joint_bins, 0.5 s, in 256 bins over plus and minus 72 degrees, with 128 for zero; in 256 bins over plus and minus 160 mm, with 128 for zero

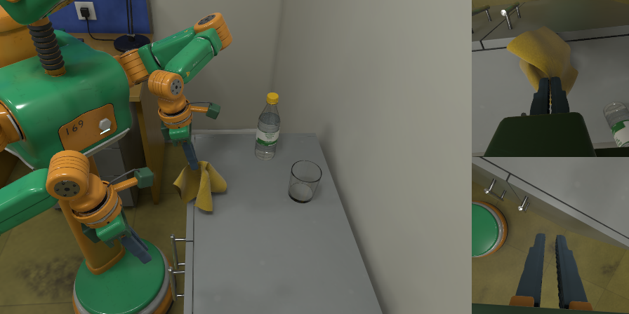R joints 88 35 -62 92 -93 98 -12, 429 -99 159, 20 24 -95, 92 -39 9, 13. L joints 125 39 -108 126 106 -87 -54, 312 145 134, 14 15 -98, -70 71 1, 2. Torso joints 726. Camera 761 -264 738, -45 57 -69, 76 65 5

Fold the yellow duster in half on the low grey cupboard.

128 128 128 128 128 128 128 40 128 128 128 128 128 128 128 0 128
